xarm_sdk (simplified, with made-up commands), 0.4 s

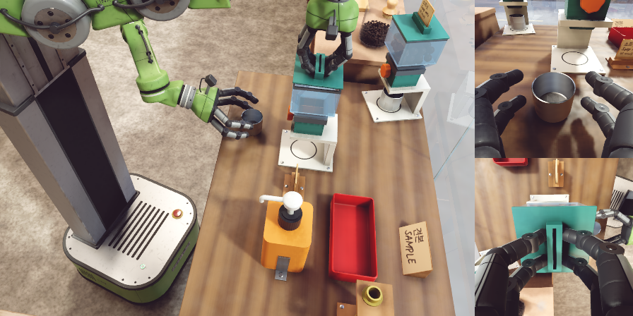R 607 139 282, -1 -4 -100, -95 -30 2, 12, tips 18 -13 147, 18 15 146, -18 15 146, -18 -14 146. L 447 146 45, 91 28 -29, 29 -96 0, 74, tips 18 45 147, 18 -45 147, -18 -44 147, -18 45 146. Base. Camera 746 -523 817, -27 55 -79, 90 44 0
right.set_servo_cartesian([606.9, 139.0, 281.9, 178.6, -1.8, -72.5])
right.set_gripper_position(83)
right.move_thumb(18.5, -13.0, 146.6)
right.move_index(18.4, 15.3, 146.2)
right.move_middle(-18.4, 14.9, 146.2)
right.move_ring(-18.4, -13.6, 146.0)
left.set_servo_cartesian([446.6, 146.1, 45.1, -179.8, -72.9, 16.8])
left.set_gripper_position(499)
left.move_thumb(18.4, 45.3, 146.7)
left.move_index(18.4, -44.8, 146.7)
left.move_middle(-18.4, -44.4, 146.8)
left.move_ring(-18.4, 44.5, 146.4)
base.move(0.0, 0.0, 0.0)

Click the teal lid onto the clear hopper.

right.set_servo_cartesian([607.6, 140.0, 278.4, 179.5, -1.0, -72.5])
right.set_gripper_position(2)
right.move_thumb(18.5, 0.2, 141.1)
right.move_index(18.4, -4.6, 137.1)
right.move_middle(-18.4, -4.7, 137.4)
right.move_ring(-18.4, 4.9, 137.2)
left.set_servo_cartesian([450.9, 148.0, 30.2, -179.9, -72.8, 16.7])
left.set_gripper_position(367)
left.move_thumb(18.4, 33.1, 146.8)
left.move_index(18.4, -34.4, 146.7)
left.move_middle(-18.4, -34.1, 146.8)
left.move_ring(-18.4, 34.2, 146.4)
base.move(-0.1, 0.0, 0.0)
